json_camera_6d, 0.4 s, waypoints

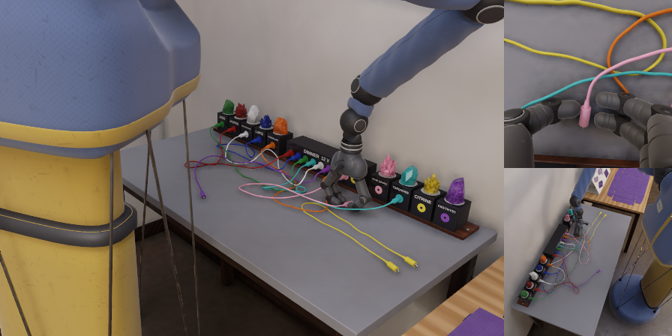R 274 113 1531, -2 91 41, -67 -31 67, 18, tips 0 -21 158, 15 20 160, -15 20 160. Base. Camera 723, 2 -91 -41
{"arm": {"position": [0.274, 0.113, 1.531], "rotation": [-0.738, 0.261, -0.622, -0.674, -0.314, 0.668], "gripper": 0.018, "thumb": [0.000, -0.021, 0.158], "index": [0.015, 0.020, 0.160], "middle": [-0.015, 0.020, 0.160]}, "base": [0.000, 0.000, 0.000]}

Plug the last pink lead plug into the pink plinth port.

{"arm": {"position": [0.282, 0.054, 1.509], "rotation": [-0.760, 0.254, -0.598, -0.649, -0.325, 0.688], "gripper": 0.018, "thumb": [0.000, -0.021, 0.159], "index": [0.015, 0.019, 0.160], "middle": [-0.015, 0.019, 0.160]}, "base": [0.000, 0.000, 0.000]}
